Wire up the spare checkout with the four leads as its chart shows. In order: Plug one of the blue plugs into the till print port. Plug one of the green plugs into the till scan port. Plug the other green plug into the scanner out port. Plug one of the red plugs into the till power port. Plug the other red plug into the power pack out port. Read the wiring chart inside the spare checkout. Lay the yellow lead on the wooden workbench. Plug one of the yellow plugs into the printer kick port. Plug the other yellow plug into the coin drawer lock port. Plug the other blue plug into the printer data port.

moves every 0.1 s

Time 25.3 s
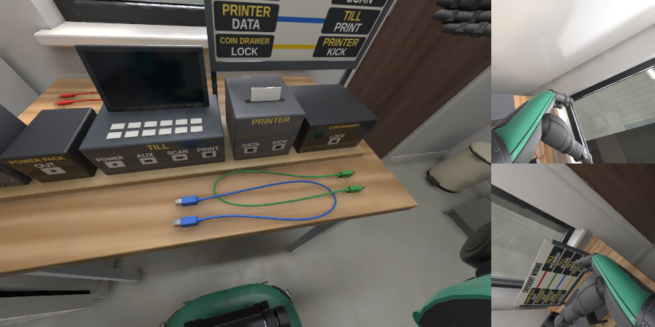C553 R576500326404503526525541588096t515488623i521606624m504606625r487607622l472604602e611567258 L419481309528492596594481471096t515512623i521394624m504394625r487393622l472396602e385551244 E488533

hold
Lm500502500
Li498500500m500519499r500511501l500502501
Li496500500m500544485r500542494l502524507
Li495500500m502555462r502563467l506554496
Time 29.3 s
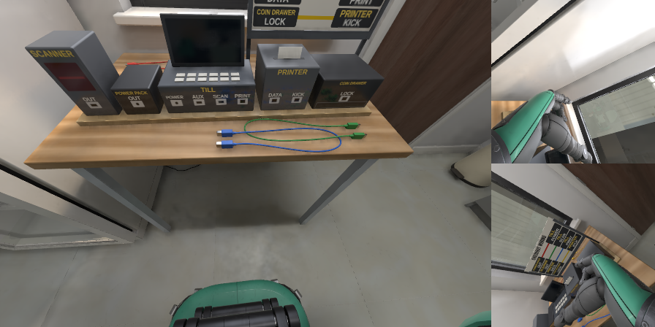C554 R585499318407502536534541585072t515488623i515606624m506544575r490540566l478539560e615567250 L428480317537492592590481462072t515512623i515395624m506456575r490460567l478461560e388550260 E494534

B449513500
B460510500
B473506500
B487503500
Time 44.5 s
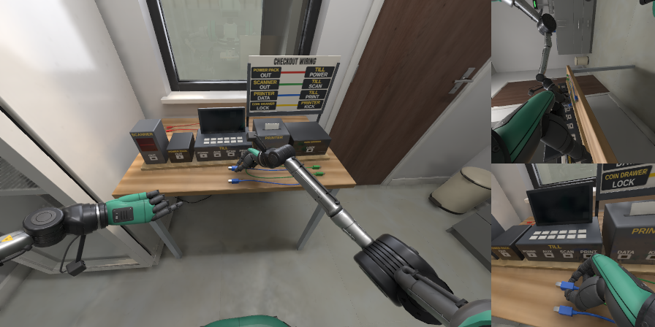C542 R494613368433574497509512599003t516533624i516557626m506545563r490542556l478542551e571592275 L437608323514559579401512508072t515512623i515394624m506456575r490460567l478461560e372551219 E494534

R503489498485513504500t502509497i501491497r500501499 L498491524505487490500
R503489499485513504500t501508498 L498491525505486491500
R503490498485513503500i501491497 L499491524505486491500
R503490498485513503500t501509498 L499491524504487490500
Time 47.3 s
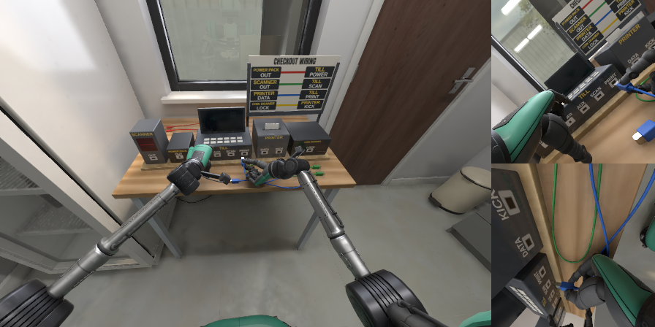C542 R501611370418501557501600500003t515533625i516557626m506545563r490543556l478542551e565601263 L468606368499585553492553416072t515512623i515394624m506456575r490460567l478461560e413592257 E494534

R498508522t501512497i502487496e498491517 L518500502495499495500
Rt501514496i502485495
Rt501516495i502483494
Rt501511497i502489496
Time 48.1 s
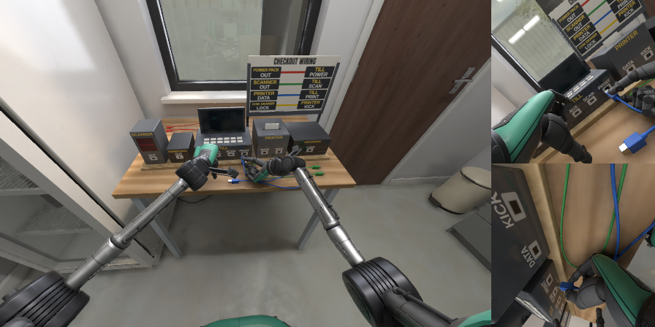C542 R501613375419500558500600500003t515533625i517557626m506545563r490543556l478542551e565599267 L473607369503587549495550413072t515512623i515394624m506456575r490460567l478461560e416592259 E494534

R504499504496502500500
R505499506495503500500
R505499506495503500500
R503499504496502500500
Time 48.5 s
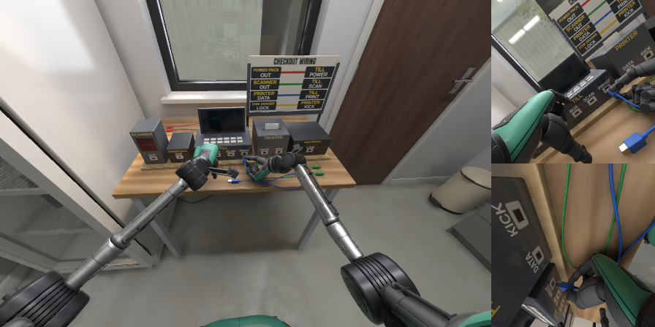C542 R503613377421504561500600494003t515533625i517557626m506545563r490543556l478542551e564598269 L473607369503587550495550413072t515512623i515394624m506456575r490460567l478461560e416592259 E494534

hold
hold
hold
hold
R500499500498500502500
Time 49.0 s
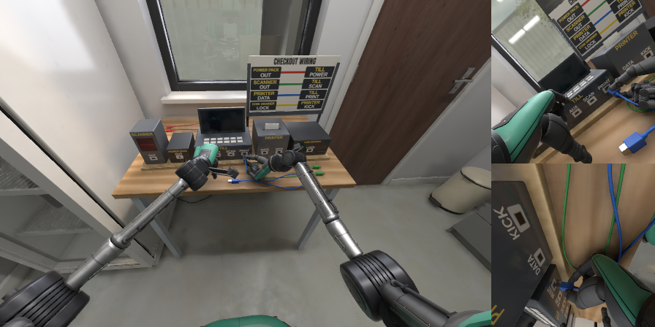C542 R503613378421505561500600492003t515533625i517557626m506545563r490543556l478542551e564597270 L473607369503587550495550413072t515512623i515394624m506456575r490460567l478461560e416592259 E494534

R500499501497500503500
hold
R500500501499500501500
R500500501
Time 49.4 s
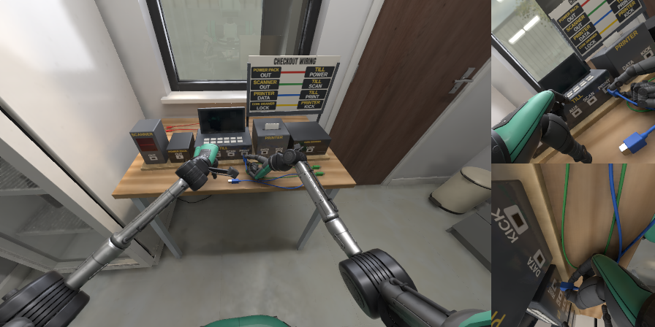C542 R503613378421504561497599489003t515533625i517557626m506545563r490543556l478542551e563597271 L473607369503587550495550413072t515512623i515394624m506456575r490460567l478461560e416592259 E494534

R500500503
R500499504
R500499504
hold
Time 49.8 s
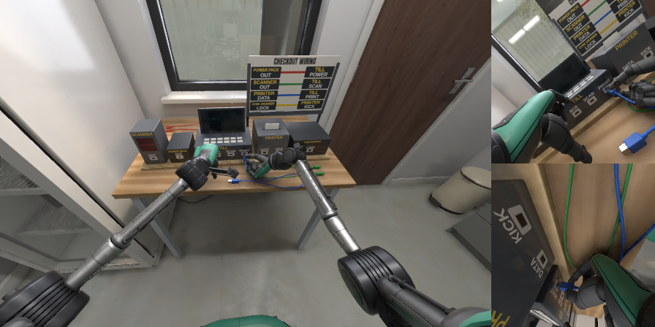C542 R503613380421504561497599489003t514533625i517557626m506545563r490543556l478542551e563596272 L473607369503587550495550413072t515512623i515394624m506456575r490460567l478461560e416592259 E494534

hold
Ri501487496
Ri501488496
hold
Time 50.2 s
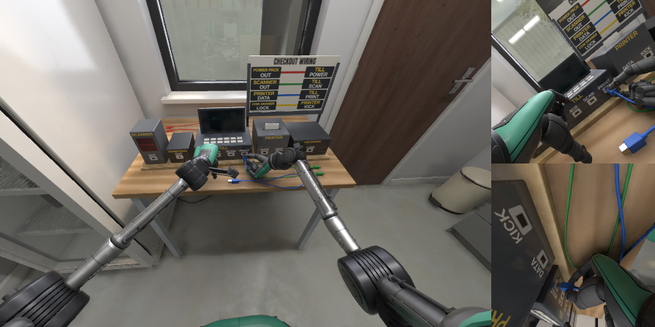C542 R503613380421504561497599489003t514533625i516557626m506545563r490543556l478542551e563596272 L473607369503587550495550413072t515512623i515394624m506456575r490460567l478461560e416592259 E494534

Rt502515495i503484494r500500501
Rt503519494i504481493
Ri504480492
Rt503520493i502478491r500501499
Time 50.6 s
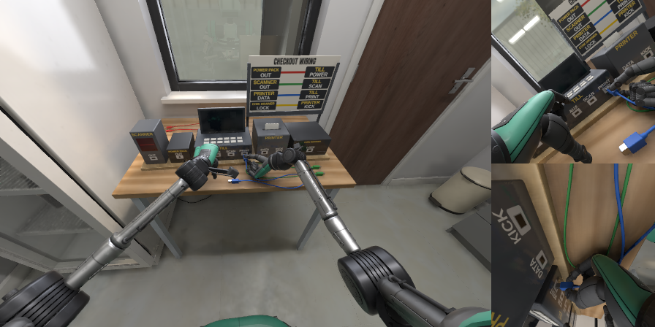C542 R503614379421504561497599489000t515535624i525557627m506545563r490543557l478542551e563596272 L473607369503587550495550413072t515512623i515394624m506456575r490460567l478461560e416592259 E494534

Rt503523491i498475488
Rt504526489i496473486
Rt506529487i501468483
Rt506522492i502475489m500501499
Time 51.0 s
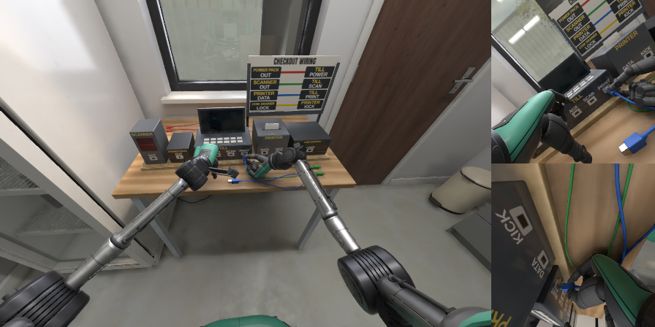C542 R503613380421504561497599489000t510535624i517557626m506545563r490543556l478542551e563596272 L473607369503587550495550413072t515512623i515394624m506456575r490460567l478461560e416592259 E494534

Rt506517494i502480492
hold
R499500500t506518494
Rt506521493i498477490
